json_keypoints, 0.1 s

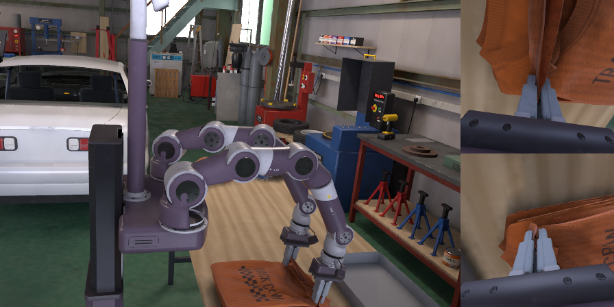R 490 -198 890, -18 0 -98, -98 -1 18, 8. L 474 16 892, -19 -1 -98, -98 -1 19, 9. Base. Camera -99 -1241 1654, 25 93 -27, 97 -24 7
{"right": {"points": [512.2, -198.0, 1008.3, 504.0, -197.9, 887.8, 476.5, -198.2, 892.9]}, "left": {"points": [496.3, 16.8, 1010.2, 459.5, 15.7, 895.1, 487.6, 16.0, 889.7]}, "base": [0.0, 0.0, 0.000]}

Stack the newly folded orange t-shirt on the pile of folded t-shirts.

{"right": {"points": [516.3, -198.9, 1014.3, 507.4, -199.0, 893.9, 481.5, -199.3, 898.7]}, "left": {"points": [499.9, 15.8, 1015.2, 464.5, 15.0, 899.9, 489.3, 15.3, 895.0]}, "base": [0.0, -0.2, 0.000]}
